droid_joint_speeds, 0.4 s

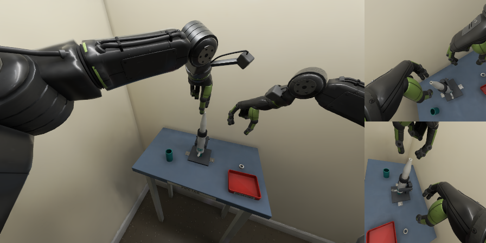R joints -27 100 49 114 104 -66 18, 423 -323 203, -2 14 -99, 95 30 2, 54, tips 15 12 125, 24 81 125, 6 81 126, -10 40 66, -22 39 60. L joints 122 -8 -90 67 94 -73 49, 471 -188 277, 0 0 -100, -87 50 0, 35, tips 15 -22 124, 23 -73 126, 7 -72 125, -10 -40 66, -21 -39 60. Torso joints 298. Base. Camera 107 -25 485, 80 -19 -57, -23 -97 0

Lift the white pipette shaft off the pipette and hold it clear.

[0.21, -0.20, 0.11, 0.05, -0.04, -0.43, -0.42, 0.44, 0.000, 0.000, 0.000, 0.000, 0.000, 0.000, 0.000, 0.000, 0.000, 0.000, 0.000, 0.000, 0.000, 0.000, 0.000, -0.21, 0.00, -0.13, 0.24, -0.25, 0.17, 0.26, 0.61, 0.000, 0.000, 0.000, 0.000, 0.000, 0.000, 0.000, 0.000, 0.000, 0.000, 0.000, 0.000, 0.000, 0.000, 0.000, 0.003, 0.000, 0.000, 0.000]
